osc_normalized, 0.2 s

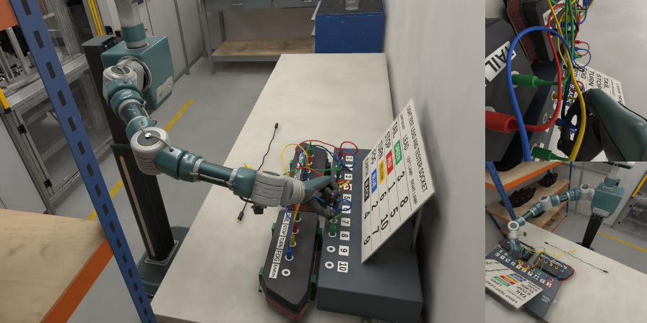R 758 -381 122, 78 -8 -62, 16 98 7, 1, tips 17 36 106, 18 57 108, 6 45 62, -11 44 55, -22 42 50. Base. Camera 780 -1138 788, -28 79 -55, 96 27 -10

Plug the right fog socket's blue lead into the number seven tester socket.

[0.006, 0.003, -0.004, -0.012, 0.002, 0.014, 0.99, 0.000, 0.000, 0.000, 0.000, 0.000, 0.000, 0.000, 0.000, 0.000, 0.000, 0.000, 0.000, 0.000, 0.000, 0.000, 0.000, 0.000, 0.000]
